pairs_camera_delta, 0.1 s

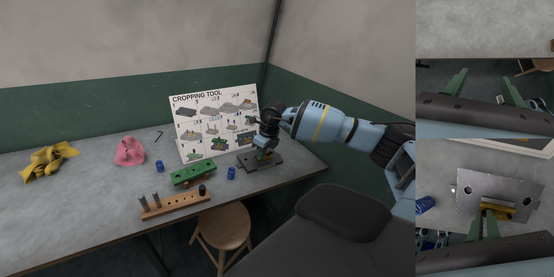R 223 75 670, 0 78 63, 73 -43 53, 9. L -469 282 284, -5 40 92, 99 -6 8, 68. Base. Head -32 39. Camera 545, 0 -78 -63

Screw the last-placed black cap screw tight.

R: position x=+0 y=+0 z=+0 rotation rx=+0.0 ry=+4.6 rz=+3.7 grip=-9 | L: position x=+0 y=+0 z=+0 | base forward=+0 left=+0 turn_left=+0.0
